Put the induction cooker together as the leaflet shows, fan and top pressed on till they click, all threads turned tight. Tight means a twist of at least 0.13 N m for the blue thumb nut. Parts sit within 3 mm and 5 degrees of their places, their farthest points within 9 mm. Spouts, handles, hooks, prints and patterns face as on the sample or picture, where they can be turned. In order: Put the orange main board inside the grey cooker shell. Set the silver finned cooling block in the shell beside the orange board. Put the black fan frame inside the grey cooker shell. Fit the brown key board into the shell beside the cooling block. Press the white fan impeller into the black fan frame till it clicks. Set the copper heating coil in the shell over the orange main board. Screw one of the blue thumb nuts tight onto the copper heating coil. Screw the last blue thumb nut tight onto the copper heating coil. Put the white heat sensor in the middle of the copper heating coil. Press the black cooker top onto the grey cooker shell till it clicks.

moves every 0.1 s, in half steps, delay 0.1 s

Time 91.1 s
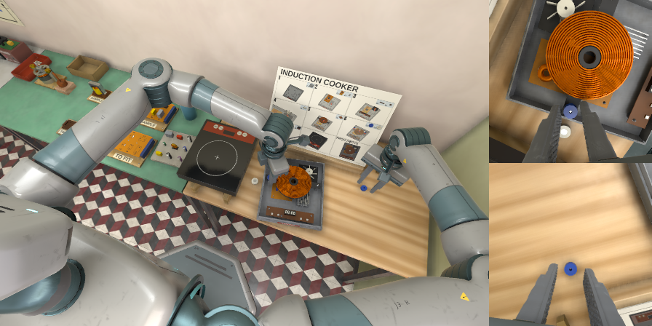C561 R599697337500600500430500572038e596615253 L517692344500600500538500407028e438611374

L498498498500356500500
L498498498500354500500
L498498498500354500500e504494497
L498498498500354500500
L498498498500354500500
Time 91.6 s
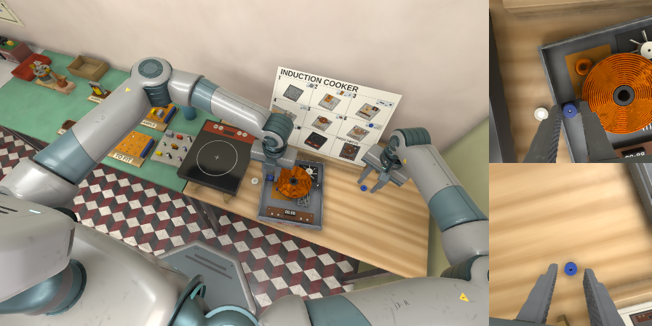C561 R599697337500600500430500572038e596616253 L516692344500600500598500479028e438610374

L498498498500354500500
L498498500500354500500e504496497
L498498500500354500500
L498498500500354500500
L498498498500356500500e504492497
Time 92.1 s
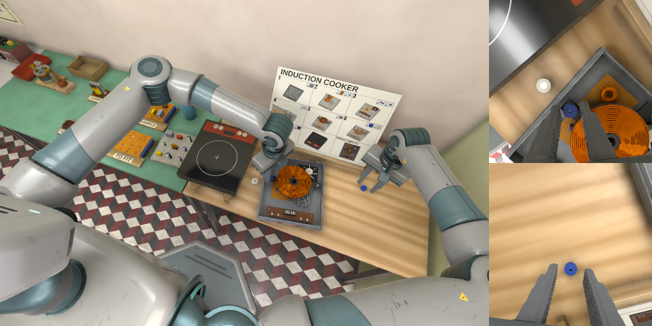C561 R599697337500600500430500572038e596616253 L516692344500600500571500570028e438609374

L498498498500356500500
L498498498500354500500
L498498498500354500500e507492495
L498498500500354500500
L498496500500354500500
